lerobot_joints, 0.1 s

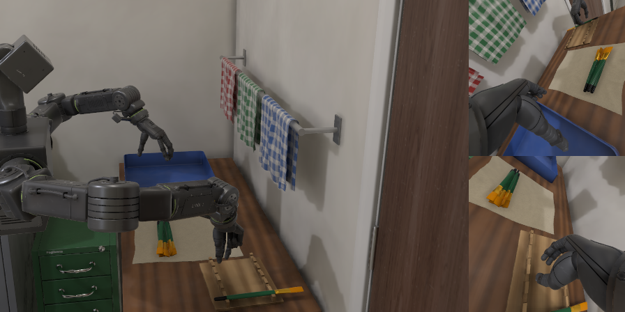R joints 110 56 -120 98 110 -51 -23, 524 -239 85, -10 -15 -98, 54 82 -18, 23, tips 12 22 104, 20 58 105, 5 58 105, -8 34 55, -18 33 50. L joints 76 83 -61 127 92 -66 10, 430 270 182, 0 0 -100, -82 57 0, 81, tips 13 10 103, 18 -89 104, 3 -90 105, -11 -90 102, -24 -88 86. Torso joints 612. Base. Camera 205 -1436 781, 26 91 -33, 96 -27 2
{"right_j1.pos": 109.8, "right_j2.pos": 56.0, "right_j3.pos": -119.5, "right_j4.pos": 97.9, "right_j5.pos": 109.8, "right_j6.pos": -51.2, "right_j7.pos": -23.4, "right_grip.pos": 29, "right_thumb_x.pos": 12.2, "right_thumb_y.pos": 21.7, "right_thumb_z.pos": 104.1, "right_index_x.pos": 19.7, "right_index_y.pos": 57.6, "right_index_z.pos": 104.8, "right_middle_x.pos": 5.1, "right_middle_y.pos": 57.5, "right_middle_z.pos": 105.2, "right_ring_x.pos": -8.1, "right_ring_y.pos": 33.8, "right_ring_z.pos": 55.2, "right_little_x.pos": -18.2, "right_little_y.pos": 32.9, "right_little_z.pos": 50.3, "left_j1.pos": 75.5, "left_j2.pos": 83.3, "left_j3.pos": -60.6, "left_j4.pos": 127.0, "left_j5.pos": 91.9, "left_j6.pos": -66.5, "left_j7.pos": 9.8, "left_grip.pos": 100, "left_thumb_x.pos": 12.6, "left_thumb_y.pos": 10.3, "left_thumb_z.pos": 103.3, "left_index_x.pos": 17.7, "left_index_y.pos": -89.0, "left_index_z.pos": 104.3, "left_middle_x.pos": 3.4, "left_middle_y.pos": -89.5, "left_middle_z.pos": 105.3, "left_ring_x.pos": -10.6, "left_ring_y.pos": -90.1, "left_ring_z.pos": 102.1, "left_little_x.pos": -23.7, "left_little_y.pos": -87.9, "left_little_z.pos": 85.8, "t1.pos": 611.6, "forward.pos": 0.0, "left.pos": 0.0, "turn_left.pos": 0.0}

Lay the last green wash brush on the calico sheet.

{"right_j1.pos": 107.0, "right_j2.pos": 54.9, "right_j3.pos": -118.0, "right_j4.pos": 87.2, "right_j5.pos": 118.0, "right_j6.pos": -58.0, "right_j7.pos": -44.7, "right_grip.pos": 29, "right_thumb_x.pos": 12.3, "right_thumb_y.pos": 21.9, "right_thumb_z.pos": 104.2, "right_index_x.pos": 19.7, "right_index_y.pos": 56.8, "right_index_z.pos": 104.8, "right_middle_x.pos": 5.0, "right_middle_y.pos": 57.1, "right_middle_z.pos": 105.2, "right_ring_x.pos": -8.1, "right_ring_y.pos": 33.8, "right_ring_z.pos": 55.2, "right_little_x.pos": -18.0, "right_little_y.pos": 32.9, "right_little_z.pos": 50.4, "left_j1.pos": 75.5, "left_j2.pos": 83.3, "left_j3.pos": -60.6, "left_j4.pos": 127.0, "left_j5.pos": 91.8, "left_j6.pos": -66.5, "left_j7.pos": 9.8, "left_grip.pos": 100, "left_thumb_x.pos": 12.6, "left_thumb_y.pos": 10.3, "left_thumb_z.pos": 103.3, "left_index_x.pos": 17.8, "left_index_y.pos": -89.0, "left_index_z.pos": 104.3, "left_middle_x.pos": 3.4, "left_middle_y.pos": -89.5, "left_middle_z.pos": 105.3, "left_ring_x.pos": -10.6, "left_ring_y.pos": -90.1, "left_ring_z.pos": 102.1, "left_little_x.pos": -23.7, "left_little_y.pos": -87.9, "left_little_z.pos": 85.8, "t1.pos": 611.8, "forward.pos": 0.0, "left.pos": 0.0, "turn_left.pos": 0.0}
